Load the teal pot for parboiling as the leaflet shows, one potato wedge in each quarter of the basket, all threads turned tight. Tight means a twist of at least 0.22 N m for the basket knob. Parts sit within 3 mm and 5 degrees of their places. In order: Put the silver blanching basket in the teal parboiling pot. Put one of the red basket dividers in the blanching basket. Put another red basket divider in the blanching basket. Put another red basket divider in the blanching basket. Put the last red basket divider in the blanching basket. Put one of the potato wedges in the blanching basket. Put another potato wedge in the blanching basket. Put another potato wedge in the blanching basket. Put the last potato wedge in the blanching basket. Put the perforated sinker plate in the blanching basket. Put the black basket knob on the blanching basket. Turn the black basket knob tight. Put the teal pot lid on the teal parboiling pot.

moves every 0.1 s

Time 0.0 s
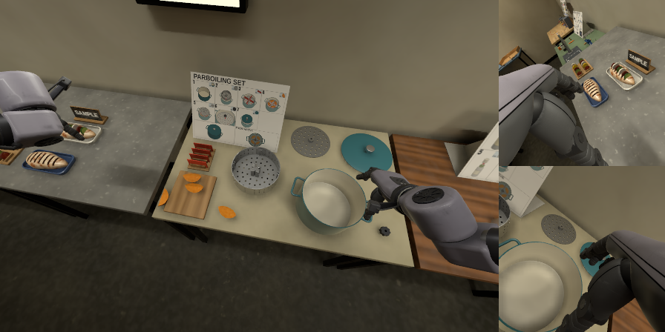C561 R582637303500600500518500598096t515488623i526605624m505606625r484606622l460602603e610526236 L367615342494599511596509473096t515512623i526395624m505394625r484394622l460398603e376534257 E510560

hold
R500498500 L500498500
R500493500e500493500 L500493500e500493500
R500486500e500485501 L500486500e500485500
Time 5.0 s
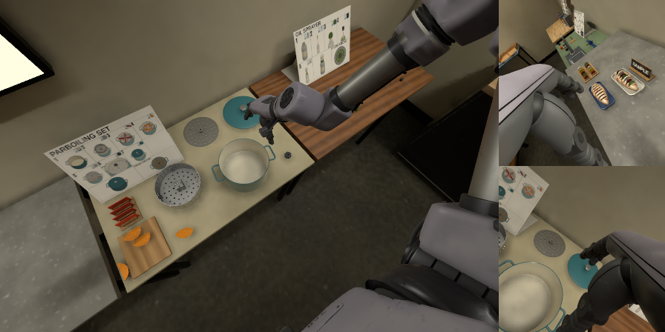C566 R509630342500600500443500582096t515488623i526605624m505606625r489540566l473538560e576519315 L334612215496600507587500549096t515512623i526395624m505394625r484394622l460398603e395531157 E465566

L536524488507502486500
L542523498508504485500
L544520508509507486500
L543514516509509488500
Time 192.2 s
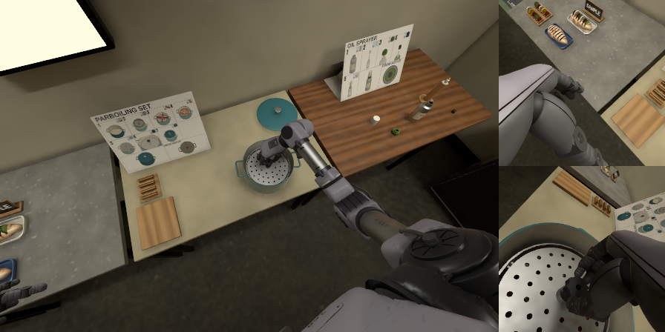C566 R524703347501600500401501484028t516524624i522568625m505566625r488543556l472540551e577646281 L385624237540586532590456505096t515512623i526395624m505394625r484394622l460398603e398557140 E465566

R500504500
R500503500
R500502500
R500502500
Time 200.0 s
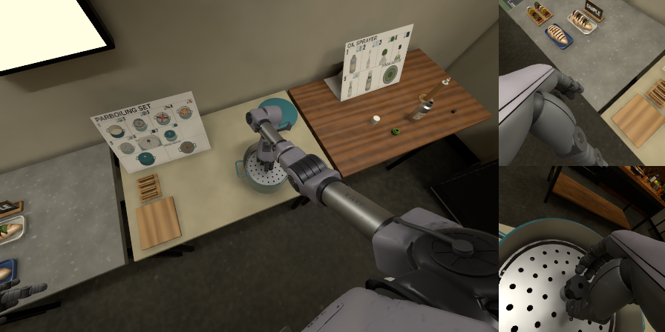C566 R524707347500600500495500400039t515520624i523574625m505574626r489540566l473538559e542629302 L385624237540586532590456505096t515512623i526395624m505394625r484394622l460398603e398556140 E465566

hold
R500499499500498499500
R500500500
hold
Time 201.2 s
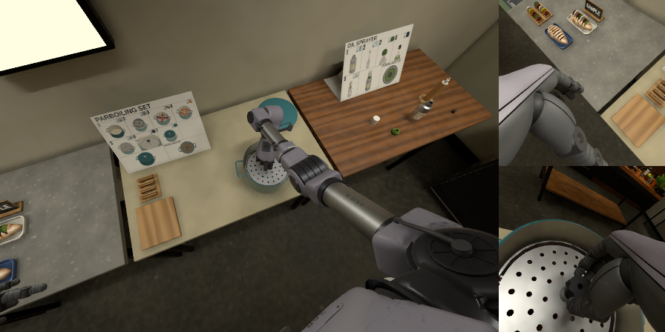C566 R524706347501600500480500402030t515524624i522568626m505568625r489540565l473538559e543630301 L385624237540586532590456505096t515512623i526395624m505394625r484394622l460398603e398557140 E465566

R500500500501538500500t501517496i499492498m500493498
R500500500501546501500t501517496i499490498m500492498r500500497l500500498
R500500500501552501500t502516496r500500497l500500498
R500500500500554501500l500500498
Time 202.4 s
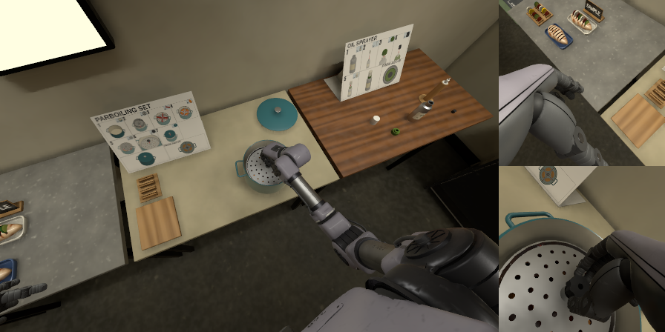C566 R524706347500600499444501583028t514525624i522568626m505568625r488542556l472539551e575653257 L385624237540586532590456505096t515512623i526395624m505394625r484394622l460398603e398556140 E465566

R500500500501555499500r500501499l500501500
R499500500501555499500
R499500500501554499500
R499500500501555498500
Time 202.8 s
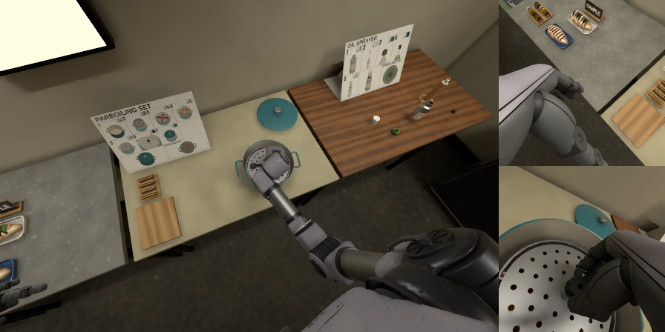C566 R524707347499600499522501598028t514525624i522568626m505568625r488543556l472540551e558655250 L385624237540586532590456505096t515512623i526395624m505394625r484394622l460398603e398556140 E465566

R499500500501555498500
R499500500501555498500
R499500500500555499500
R499499500500555499500
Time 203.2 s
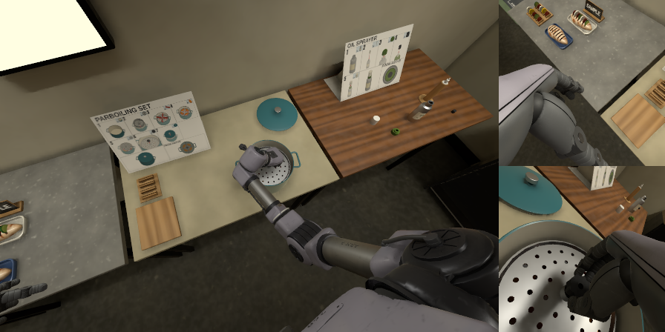C566 R524707348499600501586500551028t514525624i522568626m505568625r488543556l472540551e542651260 L385624237540586532590456505096t515512623i526395624m505394625r484394622l460398603e398557140 E465566

R499499500500555499500
R499499500499554499500
R499499500499554499500
R499499500499549499500
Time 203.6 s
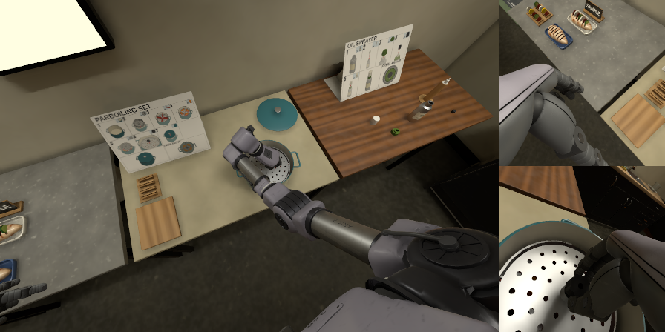C566 R524707348501600501596500474028t514525624i522568626m505568625r488543556l472540551e532641280 L385624237540586532590456505096t515512623i526395624m505394625r484394622l460398603e398557140 E465566

R499499500499543500500
R499499500499534500500
R499499500499525500500
R499499500499513500500
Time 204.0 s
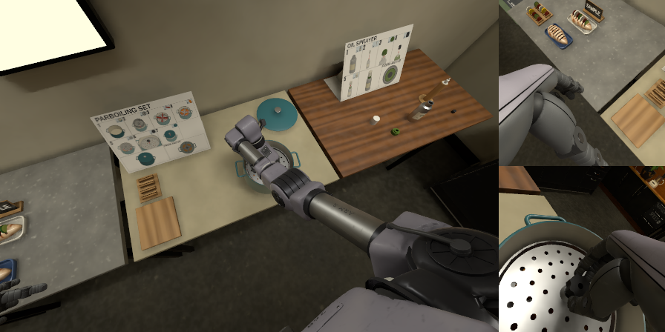C566 R524707347501600501575500434028t514525624i522568626m505568625r488543556l472540551e530631293 L385624237540586532590456505096t515512623i526395624m505394625r484394622l460398603e398557140 E465566

R499499500499505500500
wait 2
Rt502512497i499493498m500494498
Rt501504499i500497499m500498499
Rt500499500i500501500m500501500
R499499500500498500500
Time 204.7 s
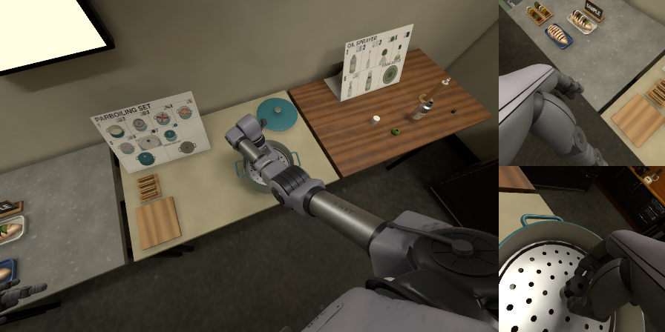C566 R524706347501600500574499433030t515524624i522569626m505569625r488543556l472540551e530630294 L385624237540586532590456505096t515512623i526395624m505394625r484394622l460398603e398556140 E465566

R499499500500490500500t500499500m500501500
R500500500500481500500t500499500i500501500
R500500500500471500500t500497500i500502500m500503500
R500500500500463500500t500496500i501505499m500505499r500499503l500499502
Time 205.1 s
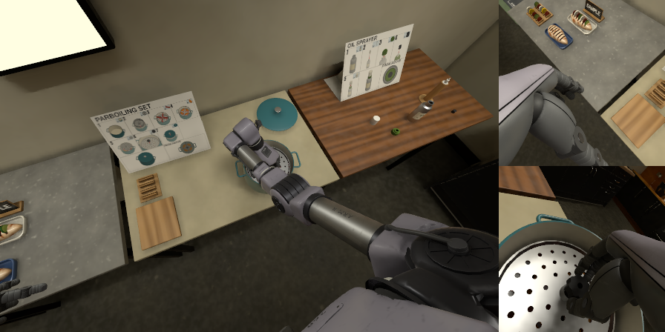C566 R524706348501600500589499455034t515522624i523571626m505571625r488543556l472540551e531635288 L385624237540586532590456505096t515512623i526395624m505394625r484394622l460398603e398556140 E465566

R500501499500454500500t500497500i500503499m500504500r500498506l500498505
R501501499500449500500t500499500m500501500r500497507l501498506
R500501499500446500500r500499506
R500501500501445499500r500500504l500500503
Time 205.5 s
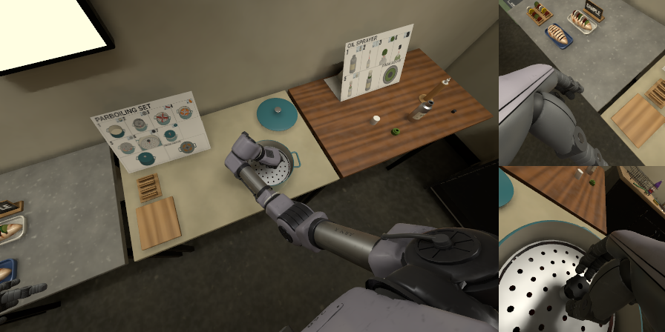C566 R524706347500600499596500527040t515520624i523574625m505574625r489540563l473538557e536646269 L385624237540586532590456505096t515512623i526395624m505394625r484394622l460398603e398556140 E465566

R500501500501446500500r500500503l500500502
R501500499500446500500
R501500500500445500500r500500501
R501500500501445501500
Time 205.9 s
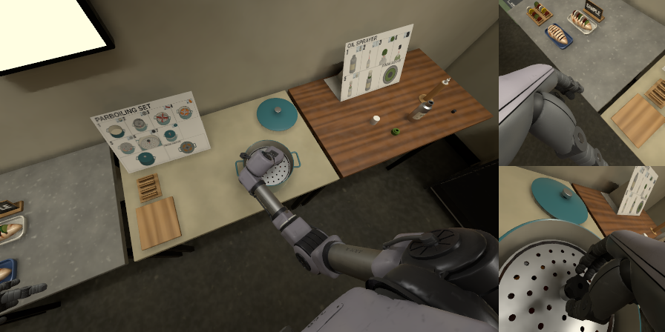C566 R524706347502600499547500588040t515520624i523574625m505574625r489540566l473538559e549653253 L385624237540586532590456505096t515512623i526395624m505394625r484394622l460398603e398556140 E465566

R501500500501446501500
R501500500500446501500
R500500501500445501500
R500499501500446501500
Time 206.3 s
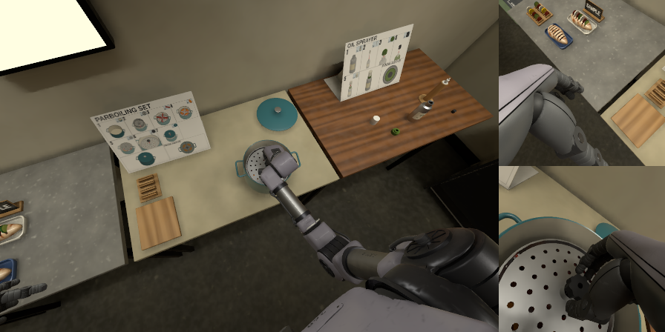C566 R524707347502600500469501595040t515520624i523574625m505574625r489540566l473538559e566655251 L385624237540586532590456505096t515512623i526395624m505394625r484394622l460398603e398557140 E465566

R500500501499445501500
R500500501499445501500
R500499501499445502500
R500499500498445501500
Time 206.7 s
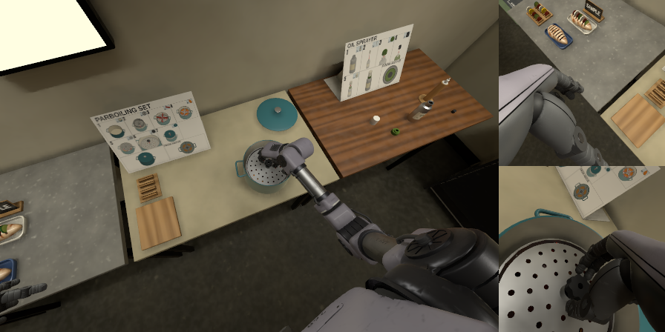C566 R524707347502600501409502542040t515520624i523574625m505574625r489540566l473538559e580651266 L385624237540586532590456505096t515512623i526395624m505394625r484394622l460398603e398557140 E465566

R500499501498445501500
R499499501498445501500
R500498501498446501500
R500499500498446500500
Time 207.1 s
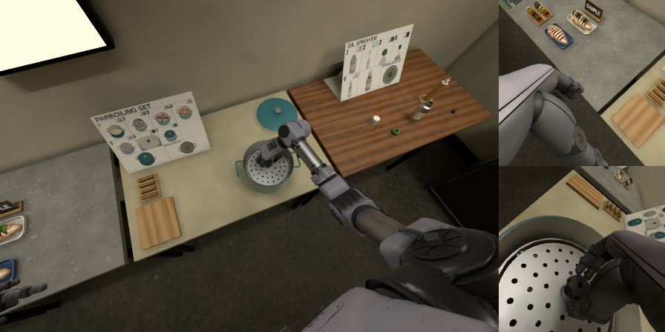C566 R524707347501600502407502463040t515520624i523574625m505574625r489540566l473538559e572645285 L385624237540586532590456505096t515512623i526395624m505394625r484394622l460398603e398556140 E465566

R499499500498446500500
R498499500498447500500
R499498500498451499500
R499498499499457498500
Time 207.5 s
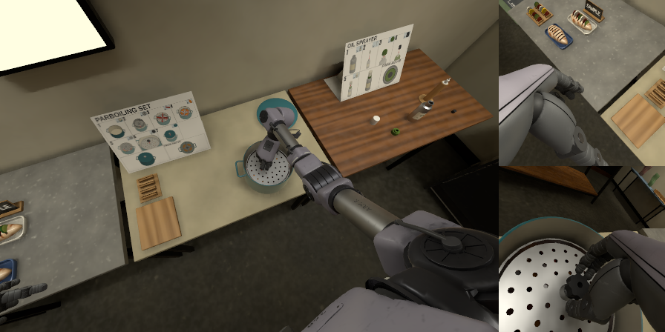C566 R524707348500600501459501409040t515520624i523574625m505574625r489540566l473538559e551635298 L385624237540586532590456505096t515512623i526395624m505394625r484394622l460398603e398556140 E465566

R499499499499465499500
R500499499499474499500
R500499500499486499500
hold
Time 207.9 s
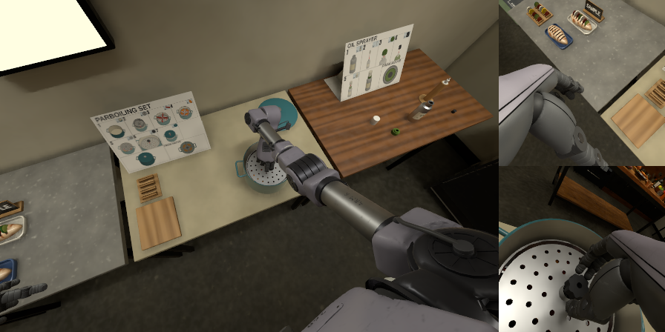C566 R524706347500600500496500400040t515520624i523574625m505574625r489540566l473538559e540628302 L385624237540586532590456505096t515512623i526395624m505394625r484394622l460398603e398556140 E465566

R500499500500499499500
hold
hold
hold
hold
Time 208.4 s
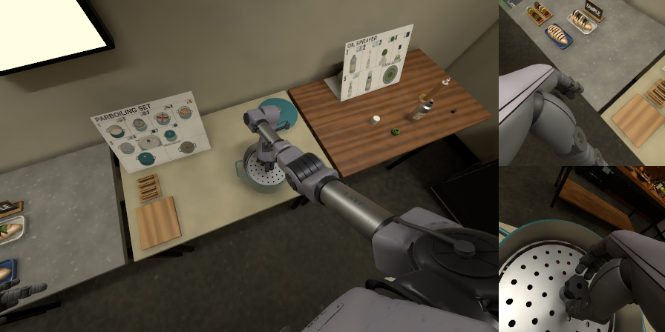C566 R524706347501600500497500400040t515520624i523574625m505574625r489540566l473538559e540628302 L385624237540586532590456505096t515512623i526395624m505394625r484394622l460398603e398557140 E465566

R500501500
R500501499
hold
hold
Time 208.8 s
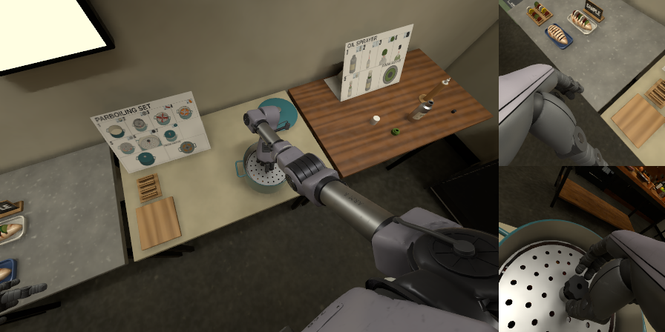C566 R524706347501600500497500400040t515520624i523574625m505574625r489540566l473538559e540628302 L385624237540586532590456505096t515512623i526395624m505394625r484394622l460398603e398557140 E465566

hold
Rt500501500i500499500m500499500
Rt500505500i500496500m500495500
hold
R500500500500502500500t500501500i500496500m500495500
R500500500500510500500t500499500i500496500m500495500
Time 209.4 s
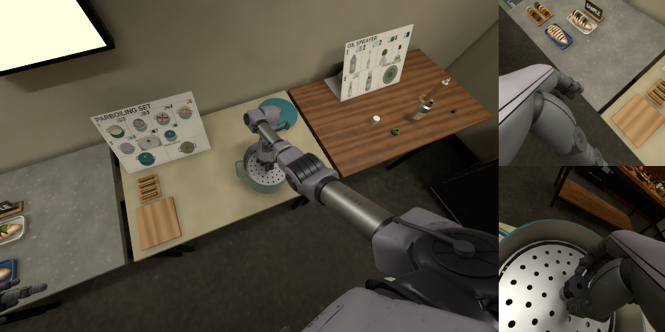C566 R524706347501600500496500400033t515522624i523570625m505569625r489540566l473538559e540628302 L385624237540586532590456505096t515512623i526395624m505394625r484394622l460398603e398557140 E465566

R500500500500519500500i500496500m500495500
R501500500501530500500t501501500i500501500m500499500
R501500501501538501500t501508499i500498500m500498499r500500499
R501501501501546501500t501514497i500495498m500495497r500500497l500500498
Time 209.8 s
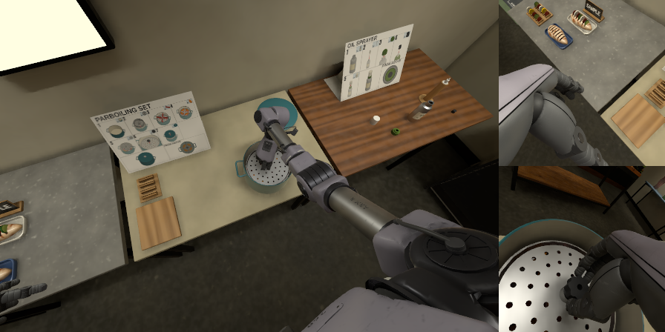C566 R524706347502600501456501410031t515522624i522569625m505568626r489540566l473538559e551635298 L385623237540586532590456505096t515512623i526395624m505394625r484394622l460398603e398557140 E465566

R500500500500552501500t502518496i499492498m500492497
R500500499500555501500t502515496m500491497r500500497l500500497
R500500500501556501500t502516496i499491498m500490497r500500497
R500500500501555501500r500500497l500500498
